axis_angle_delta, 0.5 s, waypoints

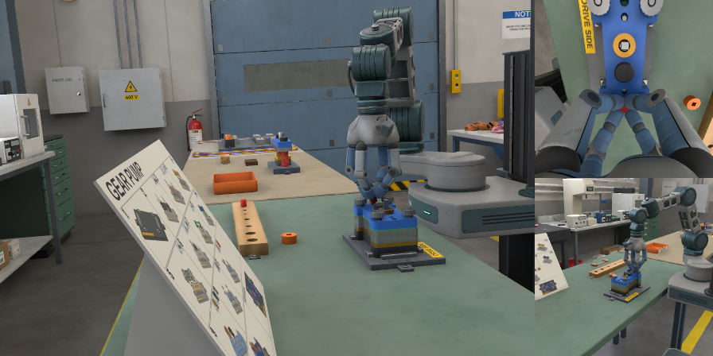R 336 202 963, 1 0 -100, 70 -71 1, 9, tips 0 -13 157, 14 0 157, 0 16 157, -15 0 157. Base. Camera 656 1271 1177, -9 -98 -16, -99 10 -6

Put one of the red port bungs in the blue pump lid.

position: -0.1 -0.1 -1.7; rotation: -0.83 0.55 -0.05 0.2; gripper: 0.0; thumb: 0.0 1.3 -0.7; index: -2.0 0.1 -1.2; middle: 0.0 -1.9 -1.1; ring: 2.0 0.1 -1.2
base: 0.0 0.0 0.0
